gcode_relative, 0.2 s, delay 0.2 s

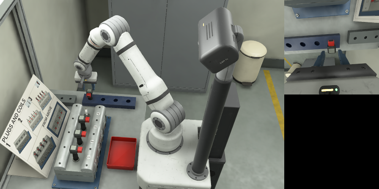R 476 -367 122, 0 -21 -98, 100 2 0, 44. Base. Camera 131 856 1341, 3 -70 -71, -100 -7 2

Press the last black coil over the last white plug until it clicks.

G91 G1 X-0.1 Y-3.8 Z-18.0 A0.0 B0.0 C-0.8 S43.5
